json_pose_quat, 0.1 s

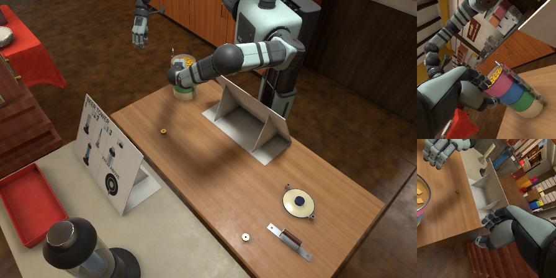R 515 -249 282, 0 0 -100, 57 82 0, 30, tips 13 18 104, 18 61 106, 3 60 105, -11 61 102. L 389 -61 226, -16 -44 -88, 29 83 -47, 31, tips 13 -18 104, 18 -61 105, 3 -60 105, -11 -61 102. Base. Camera 651 908 979, -24 -59 -77, -94 35 2
{"right": {"position": [0.515, -0.249, 0.282], "rotation": [0.001, -0.298, -0.955, 0.001], "gripper": 0.030, "thumb": [0.013, 0.018, 0.104], "index": [0.018, 0.061, 0.106], "middle": [0.003, 0.060, 0.105], "ring": [-0.011, 0.061, 0.102]}, "left": {"position": [0.389, -0.061, 0.226], "rotation": [0.043, -0.165, -0.956, 0.238], "gripper": 0.031, "thumb": [0.013, -0.018, 0.104], "index": [0.018, -0.061, 0.105], "middle": [0.003, -0.060, 0.105], "ring": [-0.011, -0.061, 0.102]}, "base": [0.000, 0.000, 0.000]}

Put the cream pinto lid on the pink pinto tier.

{"right": {"thumb": [0.012, 0.018, 0.104], "ring": [-0.010, 0.061, 0.102]}, "left": {"position": [0.403, -0.022, 0.224], "rotation": [0.021, -0.094, -0.972, 0.215], "thumb": [0.013, -0.017, 0.104], "index": [0.018, -0.061, 0.106]}}
